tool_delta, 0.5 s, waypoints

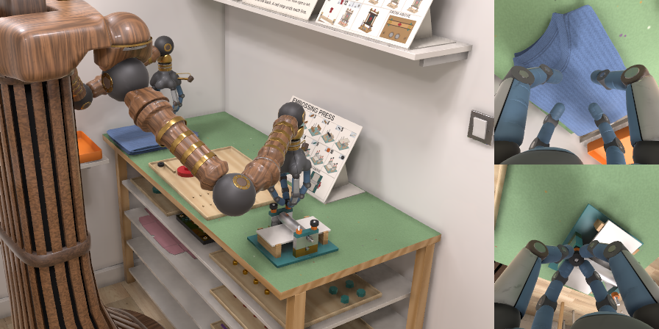R 140 910 1799, 0 100 0, 27 0 -96, 20, tips 0 -20 178, 20 0 178, 0 20 178, -20 0 178. L -340 893 2619, 0 100 0, 63 0 -78, 70, tips 0 45 179, 45 0 179, 0 -45 179, -45 0 179. Base. Camera 1030, 0 40 92, 100 -1 0

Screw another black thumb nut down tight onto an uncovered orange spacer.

R500501502501500420507t500496500i504499500m501503500r498500500 L500500500500500500499t500500500i500500500m500500500r500500500 B500500500
